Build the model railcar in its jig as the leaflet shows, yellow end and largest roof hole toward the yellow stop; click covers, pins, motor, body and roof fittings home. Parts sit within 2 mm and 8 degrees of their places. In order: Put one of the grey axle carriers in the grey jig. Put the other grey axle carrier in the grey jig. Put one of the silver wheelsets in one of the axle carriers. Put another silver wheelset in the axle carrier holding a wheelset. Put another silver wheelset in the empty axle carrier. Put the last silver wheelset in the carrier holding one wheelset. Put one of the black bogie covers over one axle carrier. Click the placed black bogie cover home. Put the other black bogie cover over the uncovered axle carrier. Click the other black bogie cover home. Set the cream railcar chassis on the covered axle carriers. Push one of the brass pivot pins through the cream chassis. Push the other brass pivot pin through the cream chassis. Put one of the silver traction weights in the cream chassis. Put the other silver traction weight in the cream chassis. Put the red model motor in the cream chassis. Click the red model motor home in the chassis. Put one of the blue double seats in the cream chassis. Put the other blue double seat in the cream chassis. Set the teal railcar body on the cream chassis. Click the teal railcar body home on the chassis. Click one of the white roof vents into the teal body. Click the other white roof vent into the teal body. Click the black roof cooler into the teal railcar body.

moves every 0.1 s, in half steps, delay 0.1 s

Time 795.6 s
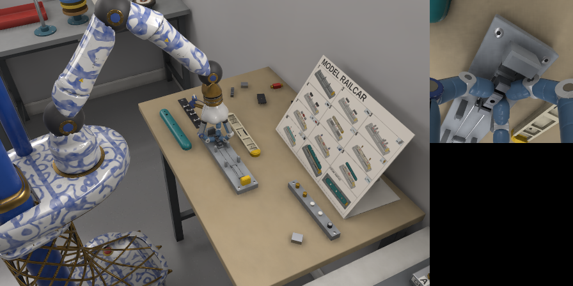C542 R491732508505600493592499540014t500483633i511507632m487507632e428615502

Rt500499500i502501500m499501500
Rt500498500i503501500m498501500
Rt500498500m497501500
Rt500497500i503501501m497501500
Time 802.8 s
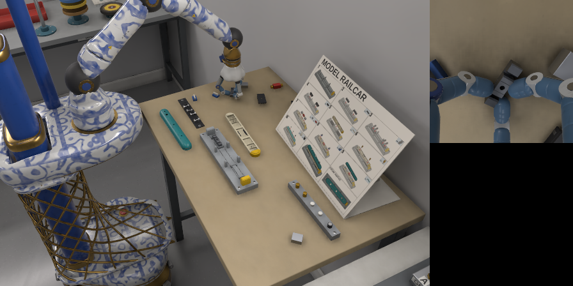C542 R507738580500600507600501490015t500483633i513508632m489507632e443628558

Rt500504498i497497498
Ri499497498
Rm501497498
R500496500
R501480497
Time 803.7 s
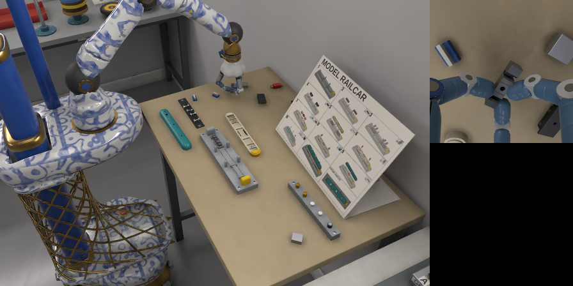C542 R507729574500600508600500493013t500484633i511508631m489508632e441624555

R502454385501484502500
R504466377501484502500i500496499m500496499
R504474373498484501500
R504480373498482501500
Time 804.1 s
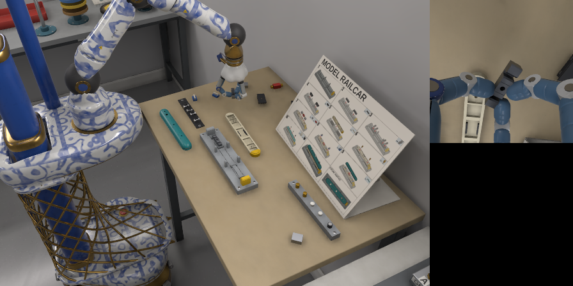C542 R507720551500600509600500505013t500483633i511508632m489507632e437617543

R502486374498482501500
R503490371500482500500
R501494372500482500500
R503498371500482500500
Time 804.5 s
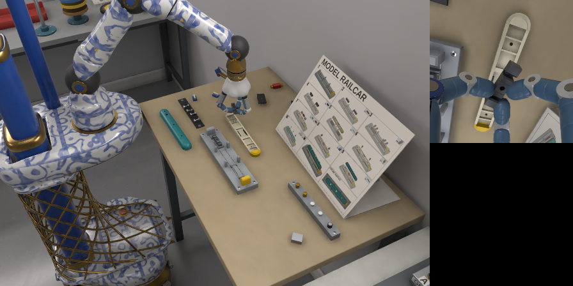C542 R507717524499600509598500518013t500483633i512508632m488507632e437616532

R502502374498482501500
R502508374498484501500
R502512374500484500500
R503518376500482500500
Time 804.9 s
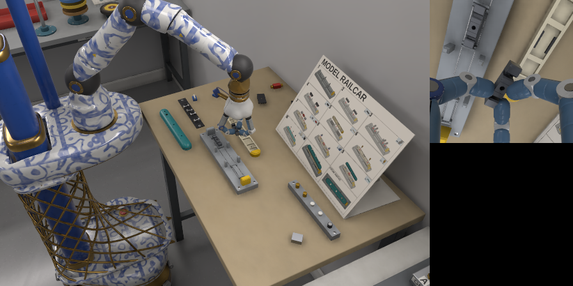C542 R507718497497600509595500530013t500483633i512508632m488507632e440620520

R503524380500482500500
R502532399498486501500
R500536420497490499500
R501534452499494498500
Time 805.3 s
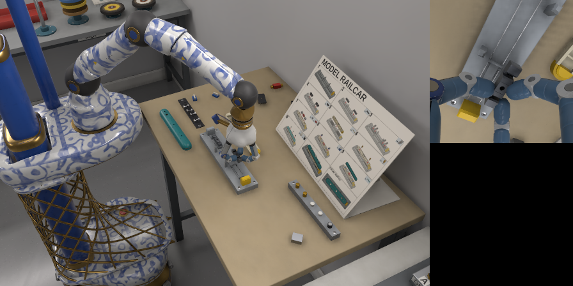C542 R507724474496599509591500541013t500483633i512508632m488507632e444629507

R501526477
R501514493
hold
hold
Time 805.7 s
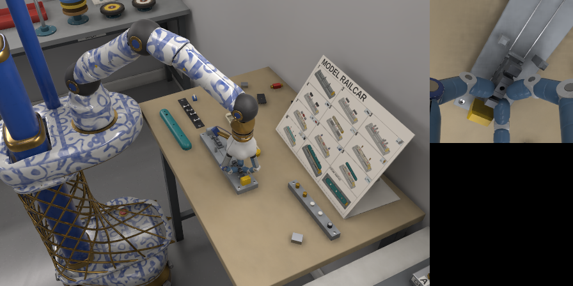C542 R507728469496600509590499543013t500483633i512508632m488507632e446633502

hold
R501500502502500499500
R502500504504500498500
R501504502
R501508502
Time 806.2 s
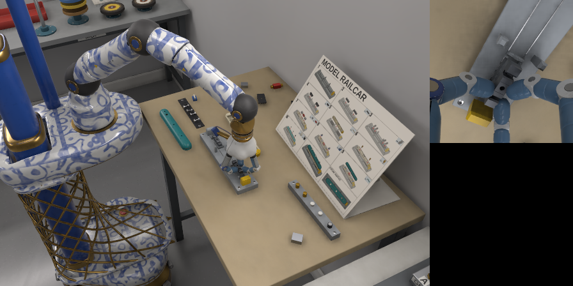C542 R508729470497599510590498543013t500483633i512508632m488507632e446633502

R500510500
R500508500
R500506500
R500506500
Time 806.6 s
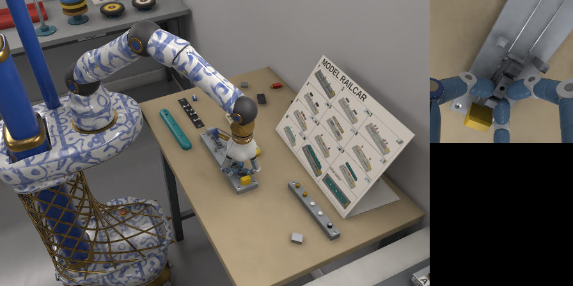C542 R508730470497599510590498543013t500483633i512508632m488507632e446634501

R500504500
R500504500
hold
hold
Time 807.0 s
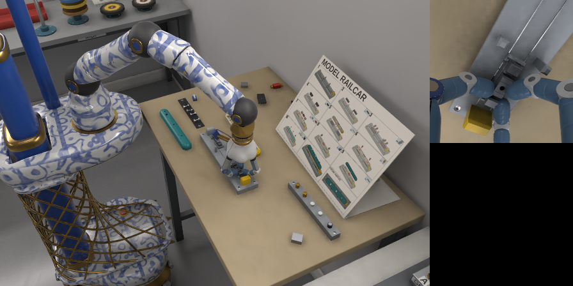C542 R508731470498599510590498543013t500483633i512508632m489507632e447634501

R500502500501500502500t500503499i500497499m500498500
Rt500501500i500499500m500499500
Rt500499500i501500500m499500500
Ri501501500m498501500
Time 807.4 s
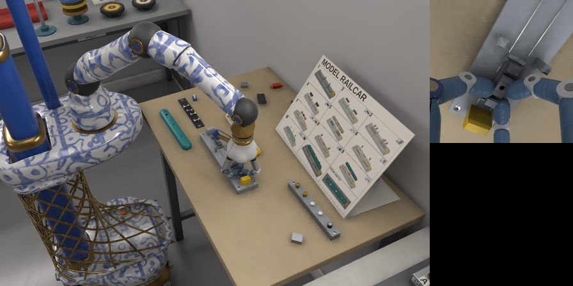C542 R508731470497599511590498543014t500483633i512508632m489507631e447635501

Rt500498499i502501500m497501500
Rt500498499i503502500m497502501
Rt500497499m496502501
Rt500499500
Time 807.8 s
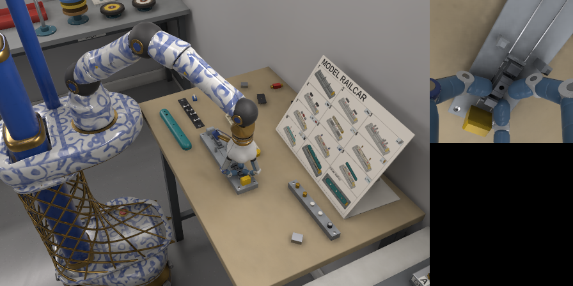C542 R508732470497599511590498543018t500480633i514509632m488508630e447635501

Rm496502502
hold
hold
R498484501
R498466505500498500500t500498500i503501500m494503502
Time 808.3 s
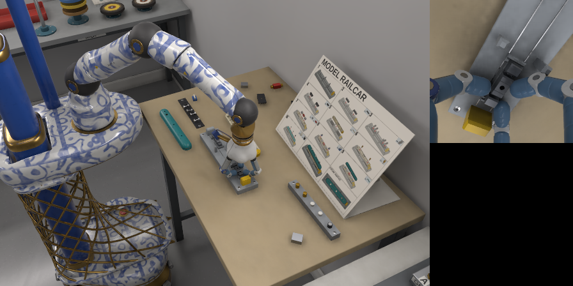C542 R508732470497599511591498543021t500479633i515510632m486509631e447635501

R489454522498488496500t500495500i506503500m493504501
R477452542495478496500m495503500
R466456566493468495500
R458466582490460494500i502501501m499500500
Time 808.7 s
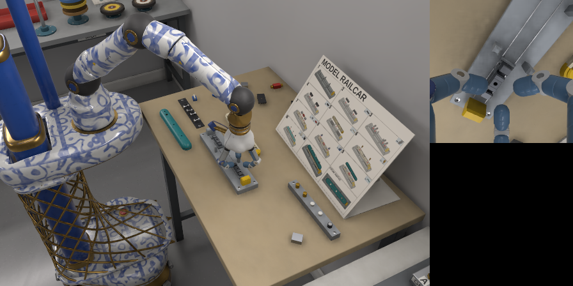C542 R506724474498600509587497550032t500475633i520512632m479513633e442627505

R453476589488454495500
R452480592488454495500
R452486592487454498500
R450490593487454498500
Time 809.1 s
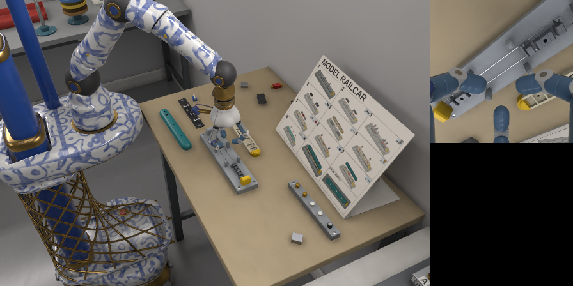C542 R497718492502600500567499574035t500474633i521513633m478513632e430613516

R451494595486454499500
R450496593487454500500
R453500594488454502500
R453502594486454503500
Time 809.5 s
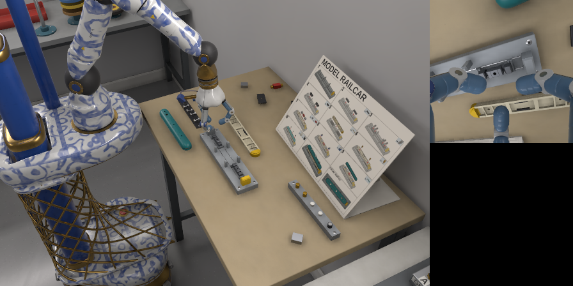C542 R486717511505599491539507592035t500474633i522513633m478513632e419606526

R453506594486454503500
R450510593486456503500
R450514593484456504500
R452516592483456507500
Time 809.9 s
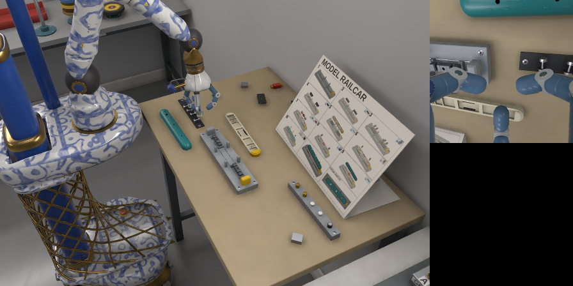C542 R477718531508598482506517598035t500474633i522513633m478513632e411603534

R452522592483456507500
R455530588486458508500
R460536574488464507500
R470540557489474506500
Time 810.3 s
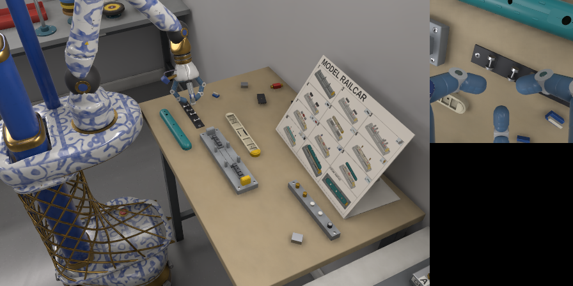C542 R467722549511596473475529592035t500474633i522513633m478513632e411603541

R481536536495484503500
R491528516499492503500
R497516504
hold
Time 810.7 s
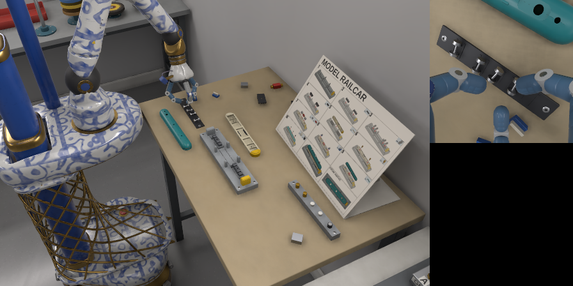C542 R463730558513594470461533586035t500474633i522513633m478513632e416606546

R500500500500500500500
hold
R499500498
R501508497500492500500
R501516497500484500500
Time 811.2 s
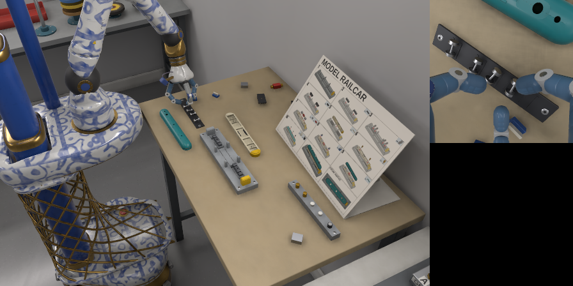C542 R463730558512595470461533586035t500474633i522513633m478513632e417606547

R500520500500488500500
R500518500
R500514500
R500510500
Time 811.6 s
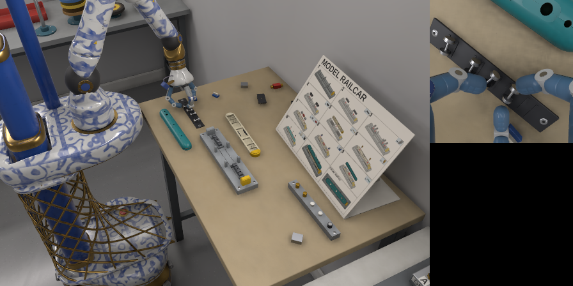C542 R463734557515595471455533583035t500474633i522513633m478513632e419607548

hold
hold
hold
Rt500506500i496497500m504498500
hold
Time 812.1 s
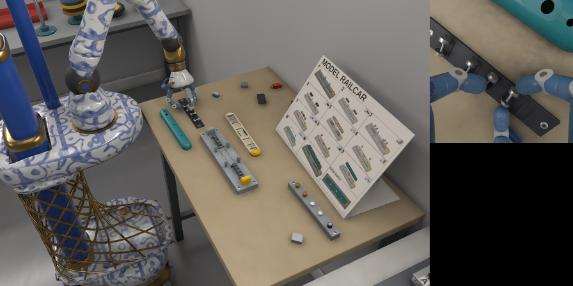C542 R463735557515595471455533583035t500474633i522513633m478513632e420608548

Rt500505500i496497500m504498500
Rt500503500i496498500m504498500
Rt500498500i499499500m501500500
Rt500500499i497499498m502499499
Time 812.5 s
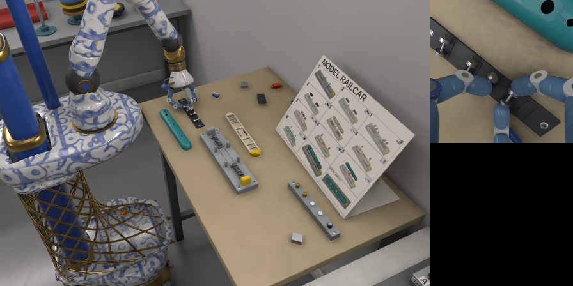C542 R463735557515595471455533583024t500480633i517510633m482510633e420608548

Rm502499498
Rt500502499i496498498m503498498
hold
hold
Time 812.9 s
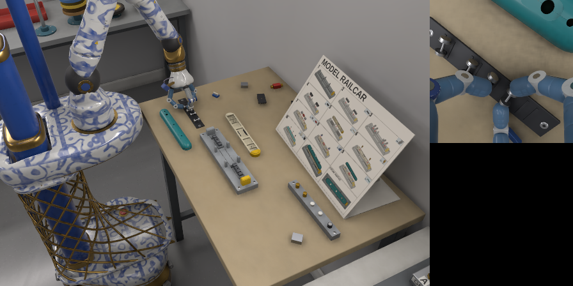C542 R463735557515595471455533583023t500480632i517509632m482509632e420608548

hold
hold
hold
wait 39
R501482497
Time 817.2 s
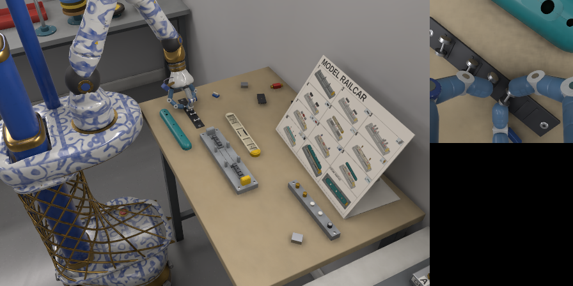C542 R463735557515595471455533583022t500481632i516508632m482509632e420608548

R506462490
R518448465497502504500
R535446438497504506500
R549454414494504510500
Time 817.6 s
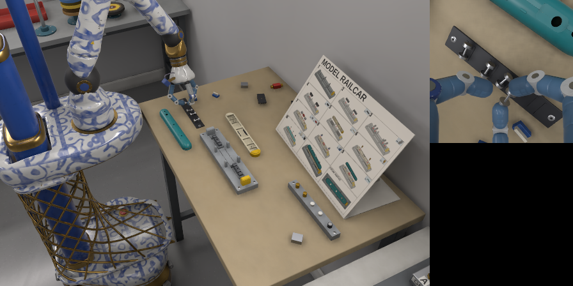C542 R465727553513595470455533583022t500481632i516508632m482509632e415605545

R557464399492504511500
R560478392492506511500
R562488391492508511500
R562498391492506511500
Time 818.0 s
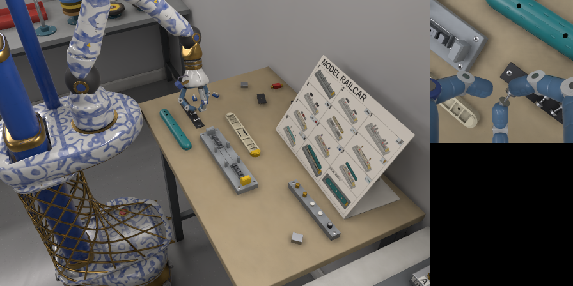C542 R476721532504594466456532584022t500481632i516508632m482509632e417605537

R558506393492506511500
R550514407493504508500
R541520428495504507500
R525522454
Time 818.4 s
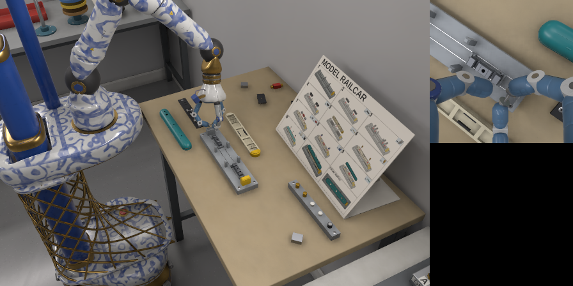C542 R487722511495593463456531584022t500481632i516508632m482509632e428610531

R514522476
R505514493497500499500
hold
R500500500
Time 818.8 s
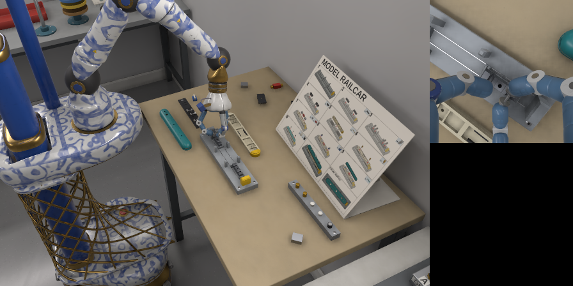C542 R490726506493592462457531585022t500481632i516508632m482509632e434614529

hold
R500500500
R501504502
R503508501
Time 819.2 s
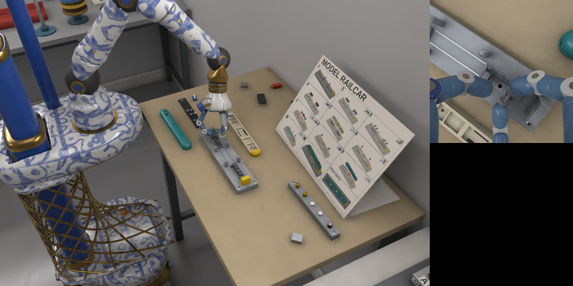C542 R490726506493592462457532584022t500481632i516508632m482509632e434614529

R502508499
R500506500
R497504499
R497502499
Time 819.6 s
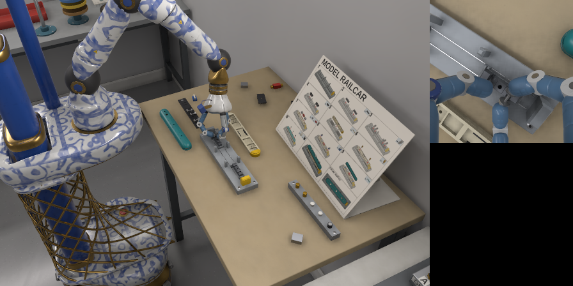C542 R490728506493592462457532584022t500481632i516508632m482509632e435615529

R497500499
R497500499501500497500
R497502499504500491500
R496504497509500484500
